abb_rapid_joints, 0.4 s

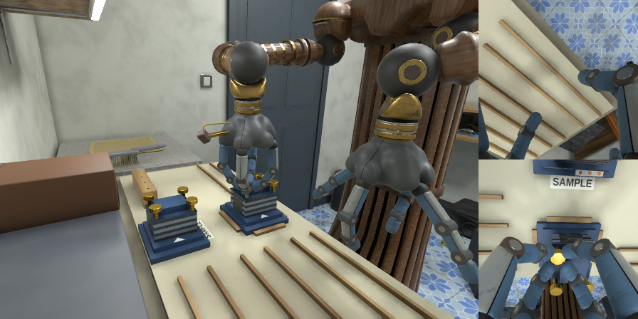R joints 3 84 -92 78 87 -91 -155, 659 148 130, -6 -7 -100, -63 -77 10, 21, tips 0 -21 177, 20 1 176, 0 19 176, -20 0 176. L joints 77 95 -105 123 85 -74 50, 530 409 114, 0 0 -100, -100 -6 0, 88, tips 0 54 179, 146 0 158, 0 -54 179, -146 0 157. Torso joints 371. Camera 951 688 391, -42 -85 -31, -90 44 2
T_ROB_R: MoveAbsJ [2.9,84.4,-92.4,77.7,87.3,-91.4,-155.3], vmax, fine, tool0;
T_ROB_R: g_MoveTo 20.6;
T_ROB_R: Set_thumb [0.0,-21.4,176.5];
T_ROB_R: Set_index [20.4,0.5,176.0];
T_ROB_R: Set_middle [0.5,18.9,176.0];
T_ROB_R: Set_ring [-19.9,-0.4,175.8];
T_ROB_L: MoveAbsJ [76.7,94.7,-105.5,123.2,85.3,-74.2,49.8], vmax, fine, tool0;
T_ROB_L: g_MoveTo 88.3;
T_ROB_L: Set_thumb [0.0,53.9,178.6];
T_ROB_L: Set_index [145.9,0.1,157.5];
T_ROB_L: Set_middle [0.2,-54.0,178.6];
T_ROB_L: Set_ring [-145.7,0.1,157.2];
Set_torso [370.8];

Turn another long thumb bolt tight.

T_ROB_R: MoveAbsJ [2.9,85.0,-93.2,77.7,88.3,-90.7,-164.6], vmax, fine, tool0;
T_ROB_R: g_MoveTo 5.5;
T_ROB_R: Set_thumb [0.0,-16.5,174.4];
T_ROB_R: Set_index [11.3,-0.1,172.4];
T_ROB_R: Set_middle [0.4,11.0,172.2];
T_ROB_R: Set_ring [-11.4,0.3,172.1];
T_ROB_L: MoveAbsJ [76.8,95.0,-105.0,123.3,85.8,-74.4,49.8], vmax, fine, tool0;
T_ROB_L: g_MoveTo 88.1;
T_ROB_L: Set_thumb [0.0,54.6,178.6];
T_ROB_L: Set_index [146.4,0.1,157.1];
T_ROB_L: Set_middle [0.2,-53.6,178.8];
T_ROB_L: Set_ring [-145.5,0.1,157.9];
Set_torso [366.3];
